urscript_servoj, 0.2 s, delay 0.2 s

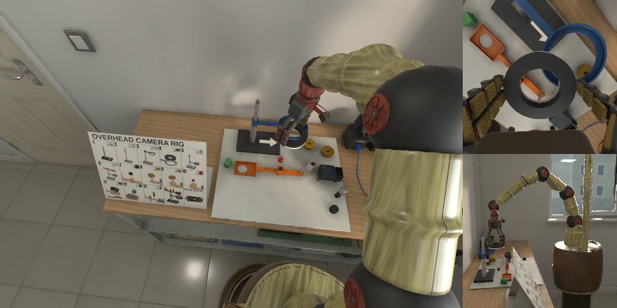R joints -17 18 26 85 2 52 -47, 607 191 1026, -2 3 -100, 89 -46 -3, 114. Torso joints 253. Camera 42 218 1728, 48 19 -86, 36 -93 0
servoj([-0.3046, 0.3111, 0.4510, 1.4752, 0.0413, 0.9082, -0.8187])
rq_move(34)
set_torso([0.253])

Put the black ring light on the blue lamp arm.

servoj([-0.2756, 0.4720, 0.3956, 1.2958, 0.0417, 0.9757, -0.8022])
rq_move(56)
